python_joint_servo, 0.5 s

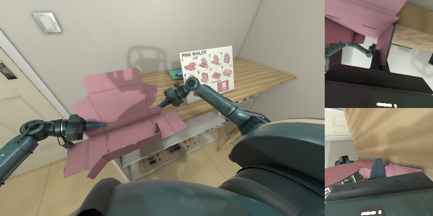R joints 33 48 -26 94 93 -70 27, 518 -213 847, 28 72 -64, 0 -67 -75, 0. L joints 46 39 -50 82 -55 63 -75, 505 74 863, -1 -96 -29, 100 0 -2, 2. Torso joints 308. Base. Head -25 42. Camera 105 -35 1242, 67 -31 -67, -42 -91 0
right.servo_j([0.580, 0.841, -0.462, 1.649, 1.624, -1.223, 0.466])
right.gripper.move(0.000)
left.servo_j([0.800, 0.676, -0.867, 1.440, -0.962, 1.092, -1.313])
left.gripper.move(0.002)
torso.move(0.308)
base.move(0.000, 0.000, 0.000)
head.move(-0.437, 0.732)

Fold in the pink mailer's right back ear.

right.servo_j([0.396, 0.961, -0.496, 2.122, 1.160, -1.035, 0.907])
left.servo_j([0.799, 0.675, -0.865, 1.438, -0.962, 1.092, -1.321])
left.gripper.move(0.000)
